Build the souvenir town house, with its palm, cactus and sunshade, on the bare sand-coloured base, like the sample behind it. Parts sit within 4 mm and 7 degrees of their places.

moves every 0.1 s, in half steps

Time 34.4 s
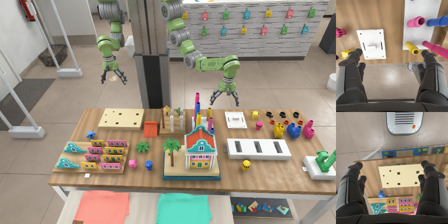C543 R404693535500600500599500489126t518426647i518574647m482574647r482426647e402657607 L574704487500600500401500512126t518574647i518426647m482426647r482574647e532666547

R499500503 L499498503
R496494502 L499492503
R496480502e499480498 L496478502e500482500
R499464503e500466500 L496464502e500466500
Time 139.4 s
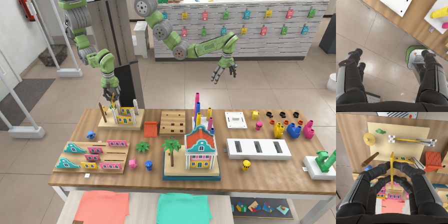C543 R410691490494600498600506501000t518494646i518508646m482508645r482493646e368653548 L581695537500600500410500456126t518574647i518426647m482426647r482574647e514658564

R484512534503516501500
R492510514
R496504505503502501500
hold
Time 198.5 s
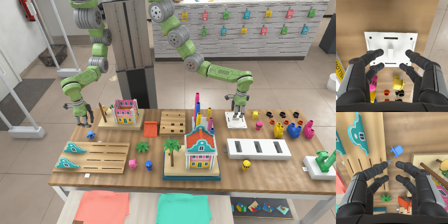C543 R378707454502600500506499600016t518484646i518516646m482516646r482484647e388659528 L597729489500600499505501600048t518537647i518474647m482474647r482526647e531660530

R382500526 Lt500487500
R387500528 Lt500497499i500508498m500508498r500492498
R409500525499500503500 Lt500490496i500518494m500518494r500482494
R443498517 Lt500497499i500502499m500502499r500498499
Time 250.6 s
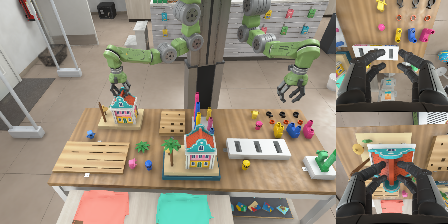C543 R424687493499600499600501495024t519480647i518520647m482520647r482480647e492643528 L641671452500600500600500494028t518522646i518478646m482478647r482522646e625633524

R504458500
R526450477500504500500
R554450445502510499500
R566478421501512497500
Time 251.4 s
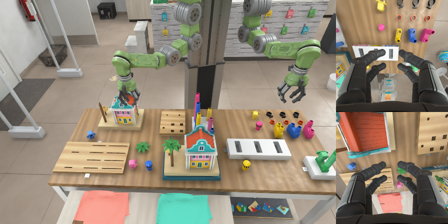C543 R440684469500600500599500484025t519480647i518520647m482520646r482480647e495644518 L641671452500600500600500494028t518522646i518478646m482478647r482522646e625633524

R530578417497506499500
R528580418498506501500
R529578420498506501500
R528580423497506499500
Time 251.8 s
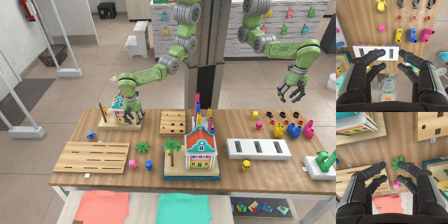C543 R447703448500600501598500479025t519480647i518520647m482520646r482480647e494652508 L641671452500600499600500494028t518522646i518478646m482478647r482522646e625633524

R525584425
R522590436496504502500e497504461
R517594452
R509572475
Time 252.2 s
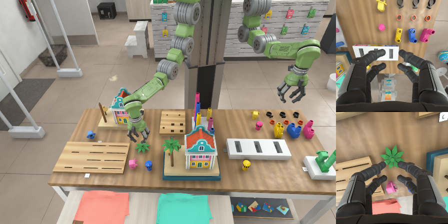C543 R452723434500600501597500476025t519480647i518520647m482520646r482480647e493653498 L641671452500600499600500494028t518522646i518478646m482478647r482522646e625633524

R503542494
R502518504
hold
hold
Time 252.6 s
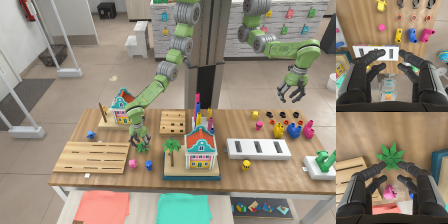C543 R453729433500600500597500476025t519480647i518520647m482520646r482480647e493654498 L641671452500600499600500494028t518522646i518478646m482478647r482522646e625633524

hold
hold
hold
R499498503
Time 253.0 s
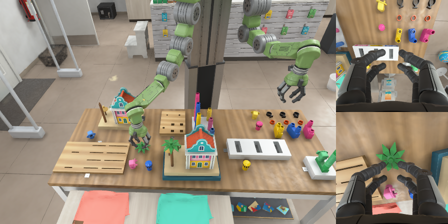C543 R453729433500600500597500476025t519480647i518520647m482520646r482480647e493654498 L641671452500600500600500494028t518522646i518478646m482478647r482522646e625633524

R499498503
hold
R501498502
hold
hold
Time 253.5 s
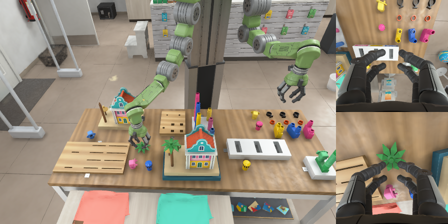C543 R452729433500600500597500476025t519480647i518520647m482520646r482480647e493654498 L641671452500600499600500494028t518522646i518478646m482478647r482522646e625633524

R499512503
R499526503499502498500
R499530503
R502526504
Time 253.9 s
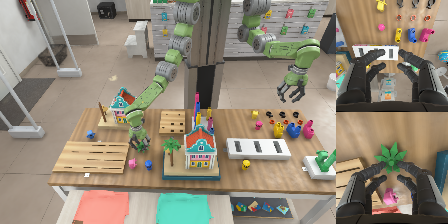C543 R452734433501600500597499475025t519480647i518520647m482520646r482480647e492654497 L641671452500600499600500494028t518522646i518478646m482478647r482522646e625633524

R502514504
hold
hold
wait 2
R501500502t500503500i500497500m500498500r500503500
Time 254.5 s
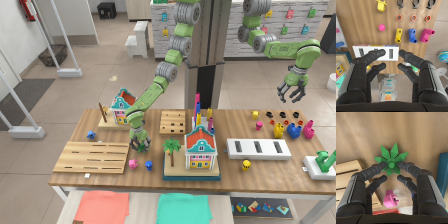C543 R452736433501600500597499475025t519480647i518520647m482520646r482480647e492655497 L641671452500600499600500494028t518522646i518478646m482478647r482522646e625633524

R501502502t500505500i500494500m500496500r500505500
Rt500505500m500496500
Rt500505500i500494500m500496500r500505500
Rt500504500i500495500m500496500r500505500
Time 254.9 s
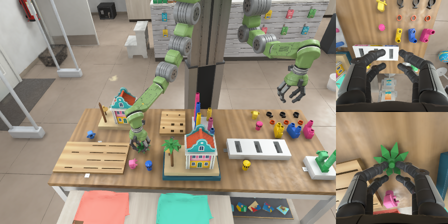C543 R452737433501600500597499475015t519485647i518515647m482517646r482484647e491655496 L641671452500600500600500494028t518522646i518478646m482478647r482522646e625633524

Rt500503500m500496500
Rt500503499i500495498m500496499r500504499
Rt500509496i500486493m500488495r500512494
R501496502t500515493i500478489m500482491r500519490
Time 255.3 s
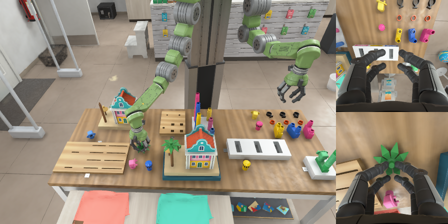C543 R452737433501600500597499475009t519487647i518512647m482511645r482490645e491655497 L641671452500600499600500494028t518522646i518478646m482478647r482522646e625633524

R501480502t500516492i500476488m500481490r500519490
R497458506t500517492i500476488m500484492r500516492
R470438524500504500500
R440426544500510500500
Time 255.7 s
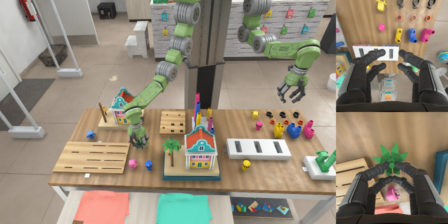C543 R449729435500600499597499474007t519488646i518512646m482506643r482495643e491654499 L641671452500600500600500494028t518522646i518478646m482478647r482522646e625633524

R422424554500512500500i500475488
R415426558500512500500
R413424557502512499500
R414424556502512499500
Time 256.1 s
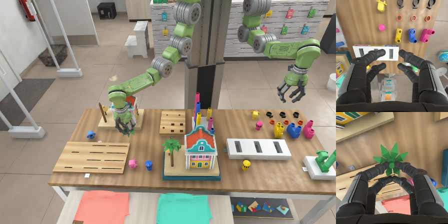C543 R433715445501600499594499466007t519488646i518512646m482506643r482495643e484650503 L641671452500600499600500494028t518522646i518478646m482478647r482522646e625633524

R416422551500510500500
R418424550501510502500
R417424552501510502500
R416428560500508500500
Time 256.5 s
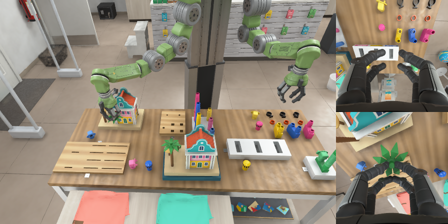C543 R412696457500600499591499458007t519488646i518512646m482506643r482495643e473641505 L641671452500600500600500494028t518522646i518478646m482478647r482522646e625633524

R416440571500510500500
R419458581500512500500
R424476590500514500500
R432486588500514500500
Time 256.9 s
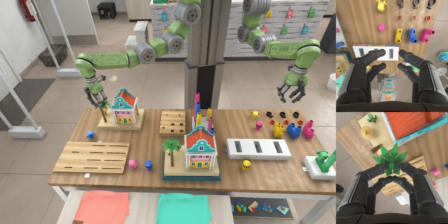C543 R394687474501600498587498450007t519488646i518512646m482506643r482495643e461632511 L641671452500600499600500494028t518522646i518478646m482478647r482522646e625633524

R457498562501510502500
R480504534501506502500
R495504512
hold
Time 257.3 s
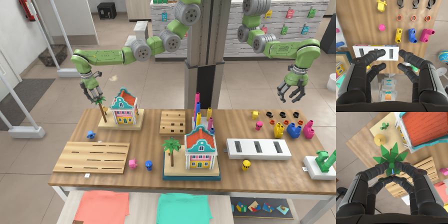C543 R387687483501600498584498446007t519488646i518512646m482506643r482495643e457631515 L641671452500600499600500494028t518522646i518478646m482478647r482522646e625633524

hold
R502498504
hold
hold
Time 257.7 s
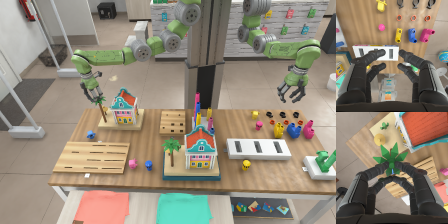C543 R387688483501600498584499446007t519488646i518512646m482506643r482495643e457631515 L641671452500600500600500494028t518522646i518478646m482478647r482522646e625633524

R502498504
R503498505
hold
hold
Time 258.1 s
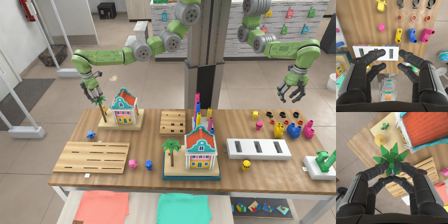C543 R387688483500600498584499446007t519488646i518512646m482506643r482495643e457631515 L641671452500600500600500494028t518522646i518478646m482478647r482522646e625633524

hold
R503498501499500498500
R502498499498498496500
R502500499500498496500
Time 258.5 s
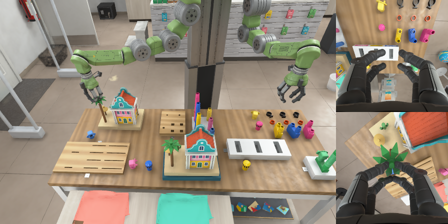C543 R387688483502600498584497446007t519488646i518512646m482506643r482495643e457630515 L641671452500600499600500494028t518522646i518478646m482478647r482522646e625633524

R502500499500498496500
R503506501
R502512504
R502516504
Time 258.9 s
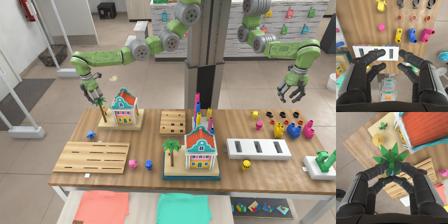C543 R387690483504600498585496447007t519488646i518512646m482506643r482495643e456630514 L641671452500600500600500494028t518522646i518478646m482478647r482522646e625633524

R502516504
R502512504
hold
hold
hold
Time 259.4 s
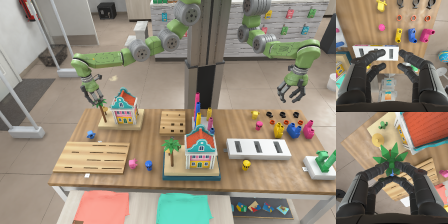C543 R387692483504600498585496447007t519488646i518512646m482506643r482495643e456631514 L641671452500600500600500494028t518522646i518478646m482478647r482522646e625633524

hold
R503498501
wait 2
R504498503
hold
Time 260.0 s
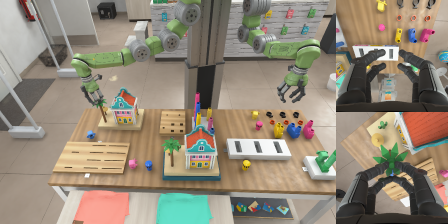C543 R387692482504600498585496447007t519488646i518512646m482506643r482495643e456631514 L641671452500600499600500494028t518522646i518478646m482478647r482522646e625633524

hold
R502496504t500512494i500481491m500488494r500511494
Rt500504498i500493497m500496498r500504498
R501494502t500499500i500501500m500501500r500499500
Rt500499500r500499500
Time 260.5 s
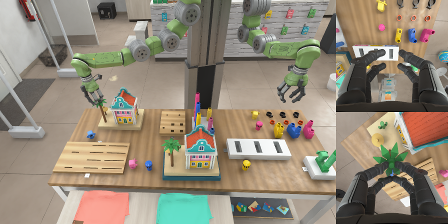C543 R387692482504600498585496447011t519487646i518513647m482508644r482494643e456631514 L641671452500600500600500494028t518522646i518478646m482478647r482522646e625633524

Rt500499500i500502500m500502500r500498500
Rt500498500i500502500m500502500r500498500
Rt500494500i500507500m500506501r500493501
Rt500494500m500509502r500490502
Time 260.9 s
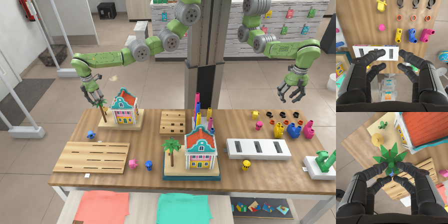C543 R387692482504600498585496447019t519483646i518517647m482511644r482490644e456631514 L641671452500600499600500494028t518522646i518478646m482478647r482522646e625633524

Rt500496500m500509502r500490502
Rm500507502r500492502
hold
Rr500497501
Rt500499501m500502501r500498501
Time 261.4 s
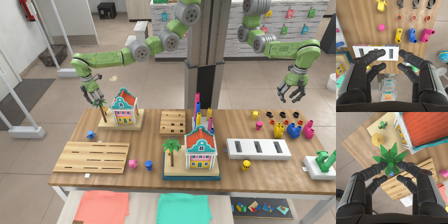C543 R387692482504600498585496447025t519480646i518521647m482519646r482481646e456631514 L641671452500600500600500494028t518522646i518478646m482478647r482522646e625633524

R504492503t500493500i500506499m500507500r500493500
R504484503t500488500i500512499m500513500r500488500
R502474504t500484500i500516500m500517500r500483500
R502462504t500483500i500518500m500519500r500481500
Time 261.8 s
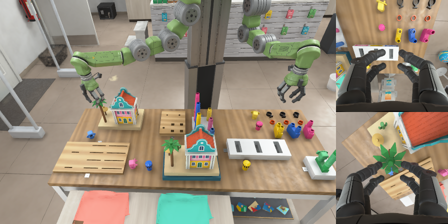C543 R387690482504600498585496447040t519471647i518527646m482527646r482473646e456630514 L641671452500600500600500494028t518522646i518478646m482478647r482522646e625633524

R502454504t500482500i500519500m500519500r500481500
R502456504t500482500i500519500m500519500r500481500
R526458486t500482500i500520500m500519500r500481500
R563458461t500481500i500519500m500519500r500481500
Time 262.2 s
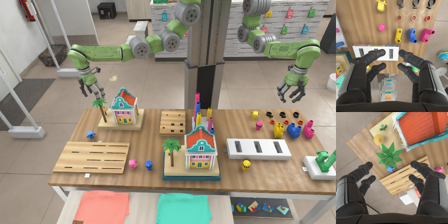C543 R388681482504600498584496447084t519449647i518549647m482550647r482450647e457627514 L641671452500600499600500494028t518522646i518478646m482478647r482522646e625633524

R591460441t500482500i500519500m500519500r500481500
R604464432i500515500m500516500r500484500
R607468430500500500500t500494500
R604470432t500495500i500504500e560494476
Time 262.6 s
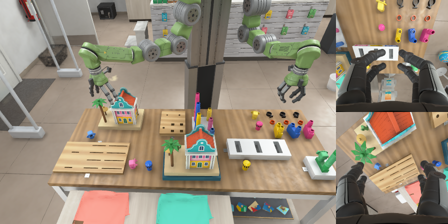C543 R410672467502600498584497447126t519429647i518573647m482574647r482426647e471629509 L641671452500600500600500494028t518522646i518478646m482478647r482522646e625633524

R602472433502500499500e558480477 Le501506497
R602472433503500501500t500498500e557476475
R603474434503500501500e554478477
R599472435501500502500t500501500e549474478
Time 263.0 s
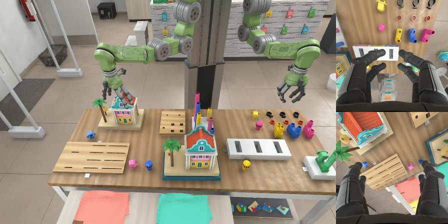C543 R429667453501600499584499446126t519425647i518574647m482574647r482425647e483625505 L641671452500600500600500494028t518522646i518478646m482478647r482522646e625634524

R580478450e537480480
R548486471500498500500
R521494488
R506496499
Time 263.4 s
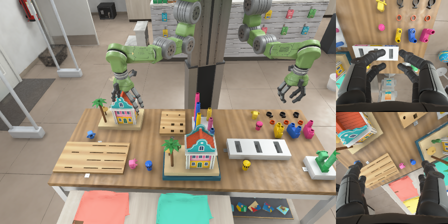C543 R444663443500600500585500447126t519426647i518574647m482574647r482426647e489622502 L641671452500600500600500494028t518522646i518478646m482478647r482522646e625634524

hold
hold
hold
hold
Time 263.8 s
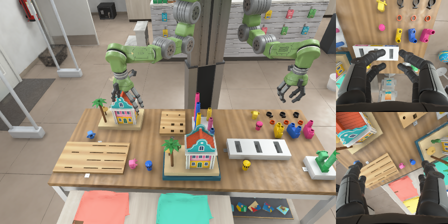C543 R444663443500600500585500447126t519426647i518574647m482574647r482426647e489622502 L641671452500600499600500494028t518522646i518478646m482478647r482522646e625634524

hold
hold
hold
hold
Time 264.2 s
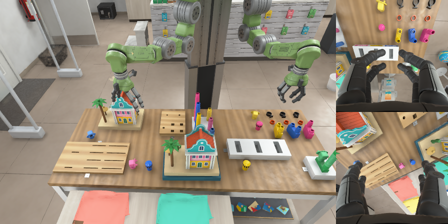C543 R444663443500600500585500447126t519426647i518574647m482574647r482426647e489622502 L641671452500600500600500494028t518522646i518478646m482478647r482522646e625634524

hold
hold
hold
hold
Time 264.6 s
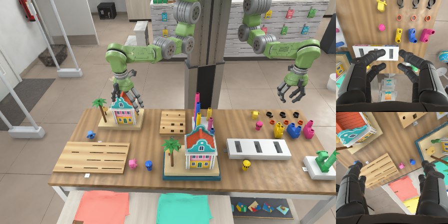C543 R444663443500600500585500447126t519426647i518574647m482574647r482426647e489622502 L641671452500600499600500494028t518522646i518478646m482478647r482522646e625634524

hold
hold
hold
hold
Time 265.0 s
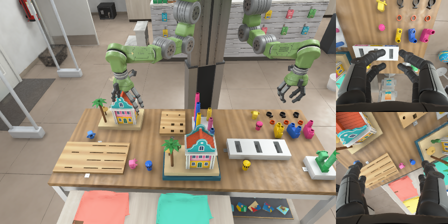C543 R444663443500600500585500447126t519426647i518574647m482574647r482426647e489622502 L641671452500600500600500494028t518522646i518478646m482478647r482522646e625634524

done
